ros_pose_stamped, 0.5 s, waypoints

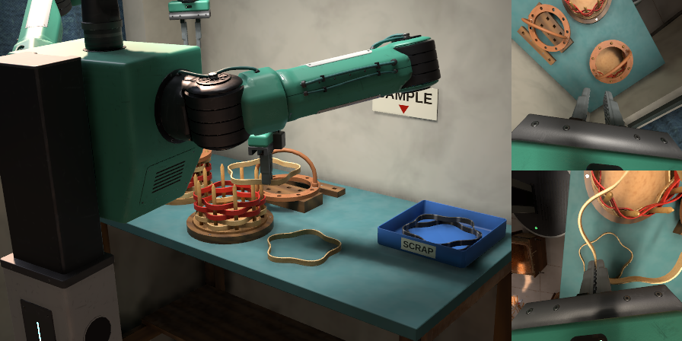R 419 -109 183, 0 -1 -100, 96 28 -1, 2. L 654 289 441, 0 -1 -100, -55 83 -1, 24. Base. Camera -890 -1016 746, 77 55 -32, 57 -82 -4
right_pose: {position: {x: 0.4192, y: -0.1094, z: 0.1834}, orientation: {x: 0.602, y: 0.798, z: -0.006, w: 0.003}}
right_gripper: {position: 0.0023}
left_pose: {position: {x: 0.6536, y: 0.2887, z: 0.4410}, orientation: {x: 0.290, y: -0.957, z: 0.004, w: 0.001}}
left_gripper: {position: 0.0237}
base: {forward: 0.0000, left: 0.0000, turn_left: 0.000}

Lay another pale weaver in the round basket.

right_pose: {position: {x: 0.4109, y: 0.0204, z: 0.1787}, orientation: {x: 0.692, y: 0.722, z: -0.003, w: 0.004}}
right_gripper: {position: 0.0003}
left_pose: {position: {x: 0.6531, y: 0.2897, z: 0.4414}, orientation: {x: 0.289, y: -0.957, z: 0.005, w: 0.001}}
base: {forward: 0.0000, left: 0.0001, turn_left: 0.000}
